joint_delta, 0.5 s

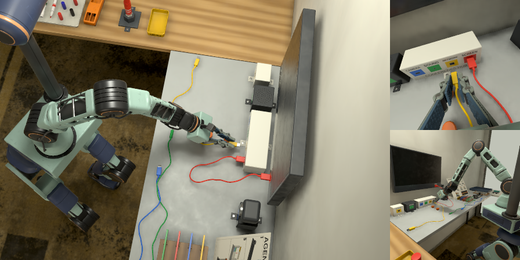R joints -24 40 20 118 38 -33 147, 537 368 62, 69 32 -65, 42 -91 0, 14. Torso joints 314. Base. Camera 735 -241 1721, -18 32 -93, 83 56 3

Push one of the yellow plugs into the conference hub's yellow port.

R496528492453504513483487 B500500500
